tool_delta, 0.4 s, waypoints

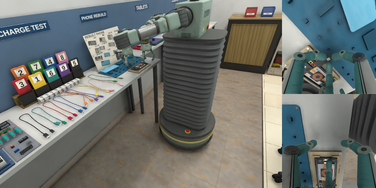R 18 476 1294, 5 99 9, 46 5 -89, 74, tips 0 -45 146, 39 22 146, -40 23 146. L -149 474 1215, -7 100 7, -79 -10 61, 16, tips 0 16 132, 14 -7 132, -14 -7 132. Base. Camera 1310, -4 54 84, 100 8 0

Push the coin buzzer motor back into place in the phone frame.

R502502500500500500498t500500500i500500500m503498500 L500500500500500500485t500498499i495501498m505502497 B500500500
